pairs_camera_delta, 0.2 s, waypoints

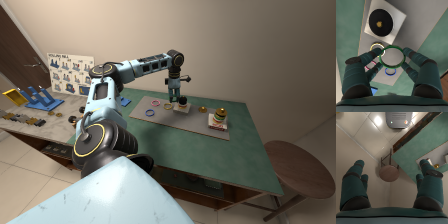R 345 27 65, 0 72 69, -59 -55 58, 112, tips 19 -66 131, 19 66 131, -19 66 131, -19 -66 131. L 33 -87 672, 1 73 68, 9 68 -73, 42, tips 19 30 130, 19 -29 130, -19 -28 131, -19 30 131. Base. Head 54 44. Camera 536, 0 -72 -69

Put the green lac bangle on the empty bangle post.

R: position x=+0 y=+0 z=+0 rotation rx=+0.1 ry=+0.0 rz=+0.0 | L: position x=+51 y=-28 z=+5 rotation rx=+0.5 ry=+0.0 rz=-0.1 grip=-15 thumb thumb_x=+0 thumb_y=-9 thumb_z=-2 index index_x=+0 index_y=+15 index_z=-4 middle middle_x=+0 middle_y=+14 middle_z=-4 ring ring_x=+0 ring_y=-15 ring_z=-4 | base forward=+0 left=+0 turn_left=+0.0
